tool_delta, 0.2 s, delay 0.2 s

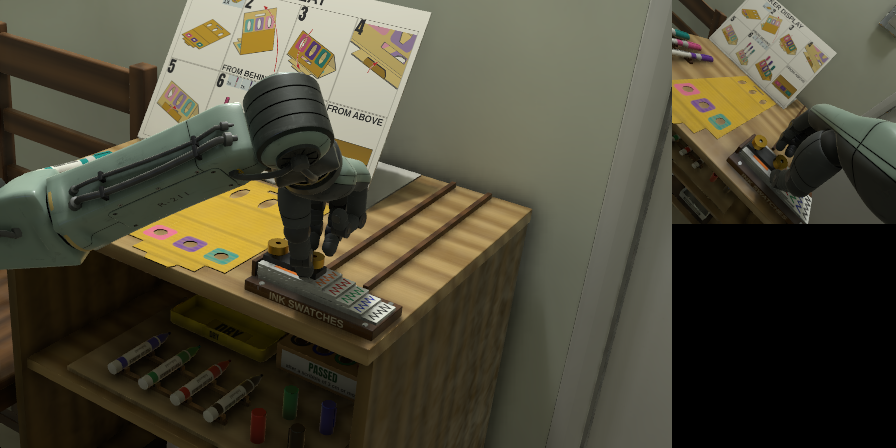R 16 476 924, 5 99 15, 33 -16 93, 32, tips 19 31 148, 31 81 150, 9 81 149, -13 48 79. Camera 537, 4 43 90, 100 -9 0

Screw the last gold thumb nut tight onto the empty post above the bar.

R499499502500505467501t500500500i500501500m500501500r500500500
